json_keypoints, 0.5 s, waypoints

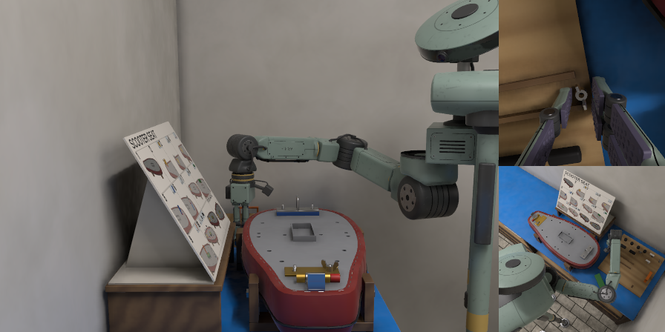R 714 11 38, 0 0 -100, -17 99 0, 23. Base. Camera 134 1349 451, 38 -91 -15, -92 -38 -2
{"arm": {"points": [714.1, 10.4, 157.9, 718.1, -10.2, 37.8, 710.9, 32.1, 38.0]}, "base": [0.0, 0.0, 0.000]}

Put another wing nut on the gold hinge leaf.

{"arm": {"points": [714.1, 10.4, 152.5, 716.1, 1.0, 32.5, 712.8, 20.7, 32.6]}, "base": [-0.1, 0.0, 0.000]}
